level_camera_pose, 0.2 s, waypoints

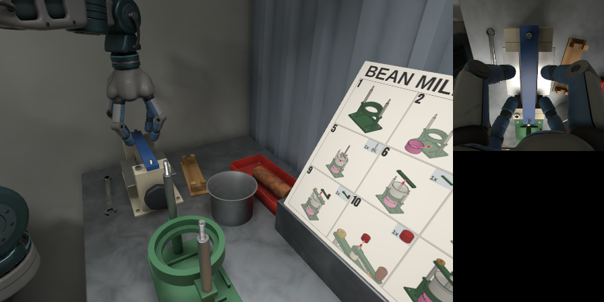R -223 272 605, 0 100 0, 95 0 -31, 61, tips 0 -40 158, 39 0 157, 0 40 158, -39 0 157. Base. Camera 431, -1 48 88, 100 2 0
R444568401500600500595500469061t500500500i500500500m500500500r500500500 B500500500

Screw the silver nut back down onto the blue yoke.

R444568401500600500595500469062i501500501 B501500500
